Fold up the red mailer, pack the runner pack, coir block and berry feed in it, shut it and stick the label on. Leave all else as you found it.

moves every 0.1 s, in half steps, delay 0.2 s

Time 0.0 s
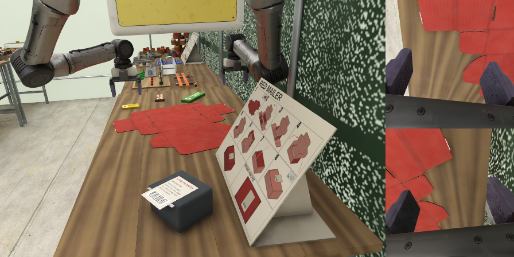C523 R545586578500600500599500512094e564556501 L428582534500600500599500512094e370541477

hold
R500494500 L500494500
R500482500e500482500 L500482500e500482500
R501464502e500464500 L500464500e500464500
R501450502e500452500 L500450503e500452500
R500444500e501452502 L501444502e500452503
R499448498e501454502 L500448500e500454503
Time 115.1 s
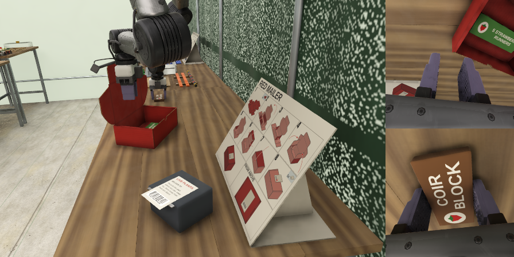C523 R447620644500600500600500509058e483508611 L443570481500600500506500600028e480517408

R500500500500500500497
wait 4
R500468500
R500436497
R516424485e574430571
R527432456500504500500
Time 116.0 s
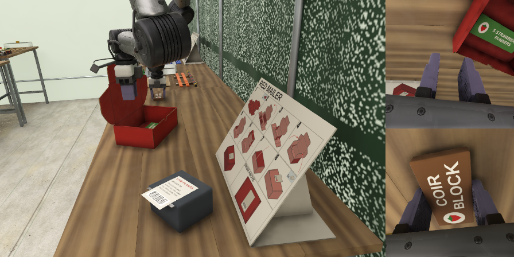C523 R447616643500600500600500509056e485506614 L443570481500600500506500600028e480517408

R542448421498508501500
R555460398498510501500
R565468385499510498500
R564470381499510498500
R565472382498510501500
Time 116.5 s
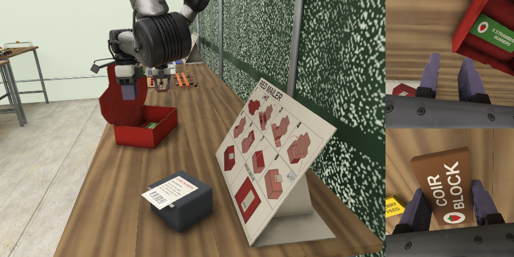C523 R456602627500600500600500504056e505491627 L443570481500600500506500600028e480517408

R567472384498512501500
R565472382499512498500
R564472384499512498500
R562472385500510500500e541506481
R564472384500510500500e538510477
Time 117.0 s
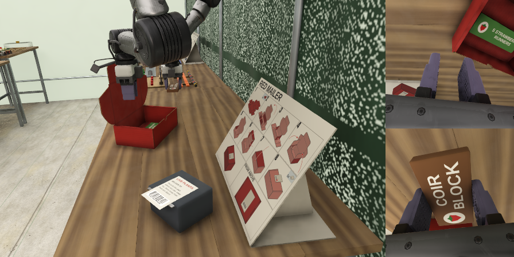C523 R472595600500600500600500495056e520488625 L443570481500600500506500600028e480517408

R547476384500512500500
R525482386497512500500
R486492389498510501500
R455500391500510500500e482576432
R429506390500510500500e462586423
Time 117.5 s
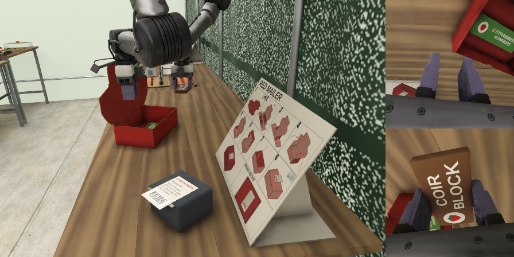C523 R484588568500600500599500484056e529493618 L443570481500600500506500600028e480517408

R419508393499512498500e452586416
R419510393500510500500e448582408
R417510392500510500500e442576403
R417508392500510500500e436566400
R417508392500512500500e432556398
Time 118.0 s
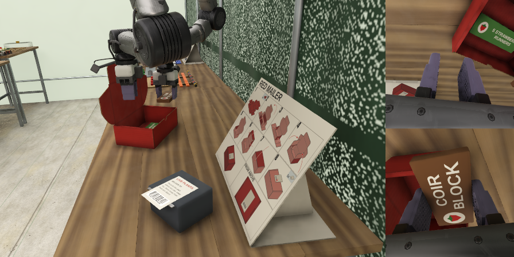C523 R466590540500600500597500475056e521514597 L443570481500600500506500600028e480517408

R437506420
R470502462
R496500495
R504500505
hold
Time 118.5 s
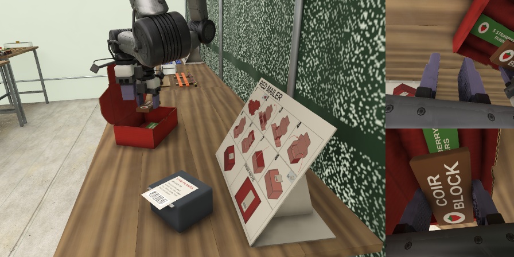C523 R451591521500600500595500469056e507525577 L443570481500600500506500600028e480517408

R498524501
R497562502
R494590502500502500500e480510478
R491598502e472510474
R494580505
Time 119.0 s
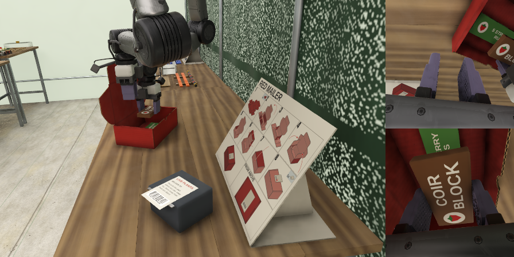C523 R451600521500600500595500469056e507526575 L443570481500600500506500600028e480517408

R497550502
R500522500
R500508500
hold
hold
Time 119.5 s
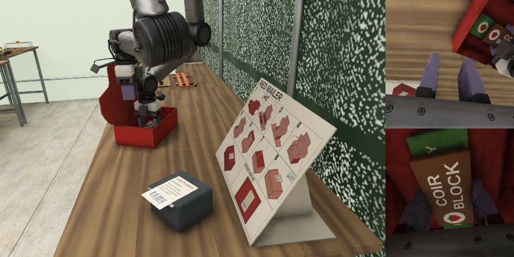C523 R450615522500600500595500468056e502528570 L443570481500600500506500600028e480517408

R500498500500500500518
hold
hold
hold
hold
hold
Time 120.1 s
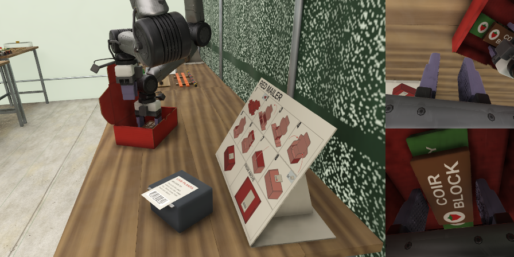C523 R450615522500600500595500468071e502528570 L443570481500600500506500600028e480517408

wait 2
R503450500
R509402498e530490538
R521382501e549486533
R536394507e564484520
R570418518
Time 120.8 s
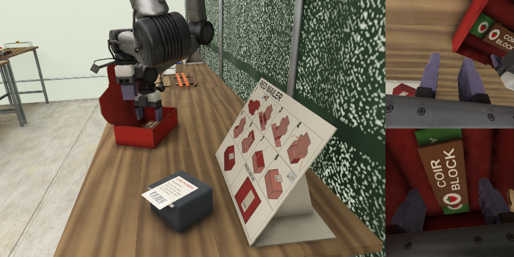C523 R451602522500600500595500468074e505527574 L443570481500600500506500600028e480517408

R595444530
R573470524
R530488509
hold
hold
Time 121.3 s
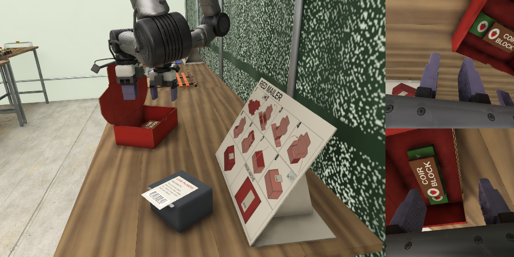C523 R467586526500600500595500468074e523520582 L443570481500600500506500600028e480517408

hold
hold
B500500504
B500500518
B500500536
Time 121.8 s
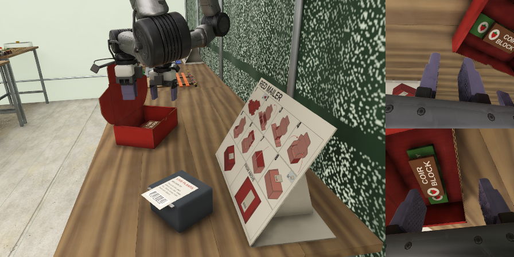C523 R467586526500600500595500468074e523520582 L443570481500600500506500600028e480517408

B500500553
B500500562
B500500563
B500500556
B500500542
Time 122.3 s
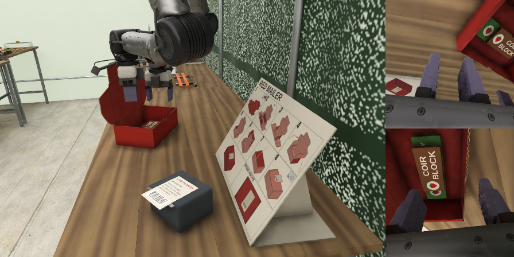C523 R462586524500600500599500484074e511520587 L446570475500600500490500599028e492517409

B500500523
hold
hold
R507500499500498500500 B500500500
R546500494500482500500
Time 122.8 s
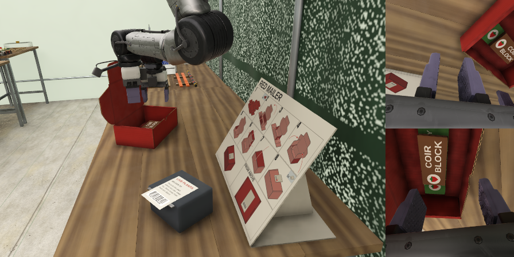C523 R459586521500600500600500494074e499520590 L448570472500600500479500598028e503517411

R586500496500466500500
R591500538500458500500e520464558
R566500588500456500500e503446594
R545500625500456500500e492428613
R544500631500456500500e491420611
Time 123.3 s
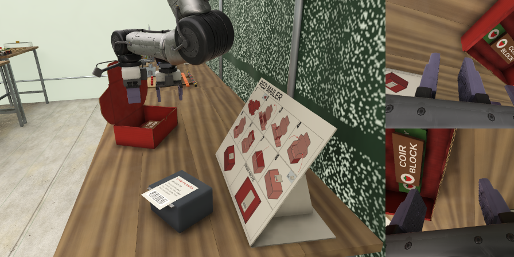C523 R472586523500600500599500514074e503516595 L448570471500600500479500598028e503517411

R546500629500458500500e488414604
R541500630500458500500e486410592
R541500630500456500500e485408581
R540502629500456500500
R522506618500458500500
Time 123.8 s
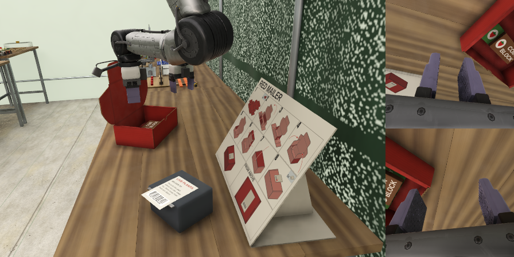C523 R485586559500600500584500554074e501496622 L448570472500600500479500598028e503517411

R493510605500458500500
R450518582500456500500
R414524562502456499500
R387530548500458500500
R377532544500458500500e432516500
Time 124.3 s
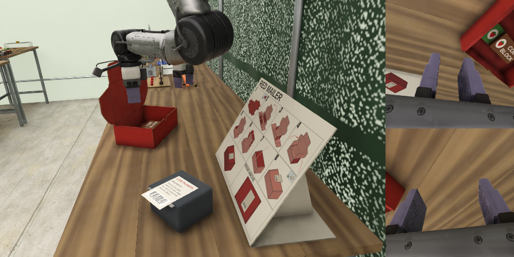C523 R485588584500600500561500580074e495479635 L448570472500600500479500598028e503517411

R374534543500456500500e426518497
R371534540501456502500e424520491
R373532539500456500500e426522487
R374532541500456500500e422522482
R374532543500456500500e419522477
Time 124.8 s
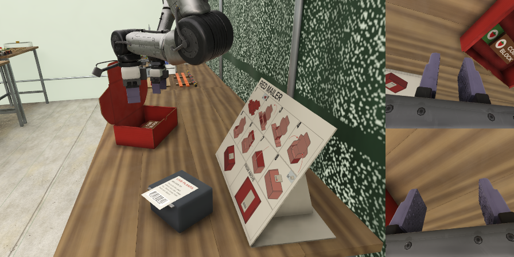C523 R454596596500600500526500596074e478482635 L448570472500600500479500598028e503517411

R373532542501456502500e414522471
R374534541501456502500
R383530539500458500500
R424518527500472500500
R470506511
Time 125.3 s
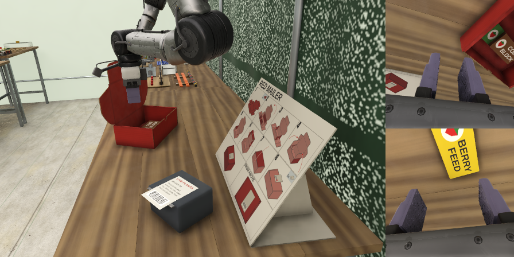C523 R419606608500600500484500599074e457488628 L448570472500600500479500598028e503517411

hold
hold
hold
R502500499
R504500499
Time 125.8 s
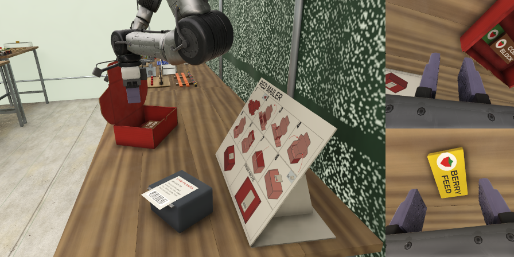C523 R412607610500600500476500597074e450490625 L448570472500600500479500598028e503517411

hold
R502502499
hold
hold
hold
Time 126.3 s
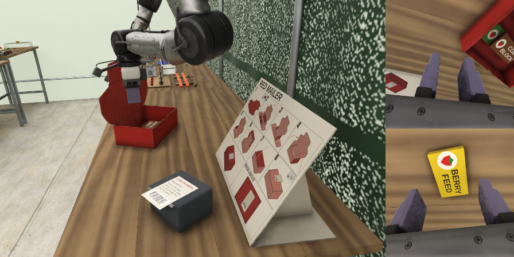C523 R413607610500600500476500597074e450490625 L448570472500600500479500598028e503517411

R500528500
R500556500
R500564497
R500552500
R500530503
hold
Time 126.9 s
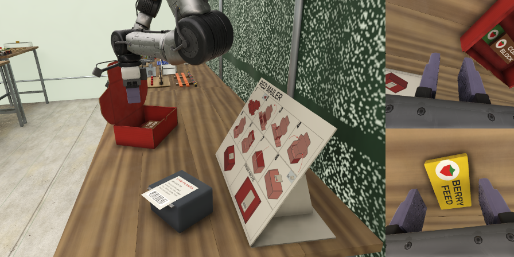C523 R413615609500600499476501597074e448497618 L448570472500600500479500598028e503517411

hold
hold
hold
hold
R498500501
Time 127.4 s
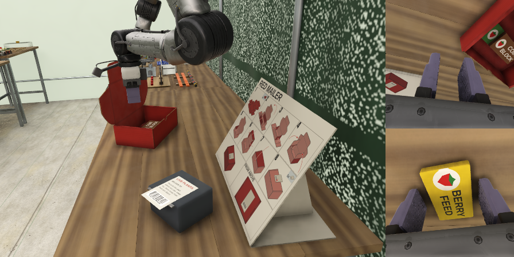C523 R413620609500600500476500597074e448500615 L448570472500600500479500598028e503517411

R497500502
hold
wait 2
R500500500502498499497
hold
R499500498500500500500
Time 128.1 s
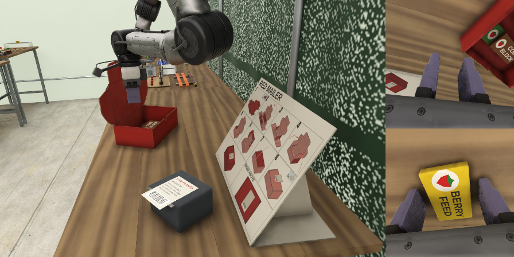C523 R412620610500600500476500597074e448500615 L448570472500600500479500598028e503517411

hold
hold
R500500500500500500497
hold
R500500500500500500497
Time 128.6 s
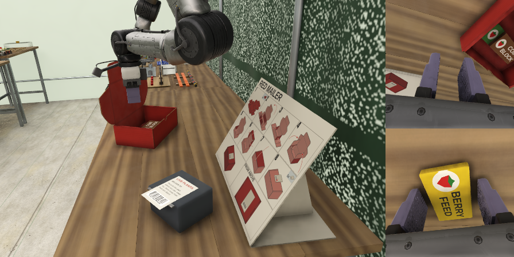C523 R412620610500600500475500597071e447500614 L448570472500600500479500598028e503517411

hold
R500500500500500500497
hold
R500500500500500500497
hold
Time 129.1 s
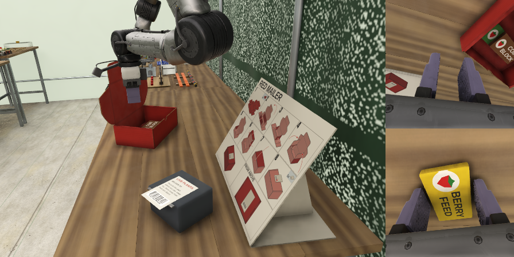C523 R412620610500600500475500597062e447500614 L448570472500600500479500598028e503517411

R500500500500500500497
hold
R500500500500500500497
hold
R500500500500500500497
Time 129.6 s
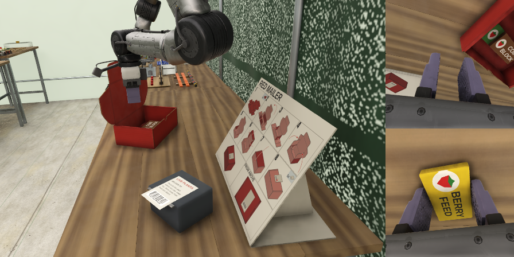C523 R412620610500600500475500597056e447500614 L448570472500600500479500598028e503517411

hold
R500500500500500500497
hold
R500500500500500500497
hold
R500500500500500500497
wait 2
R502472499
R502446499
R499430506e508442555
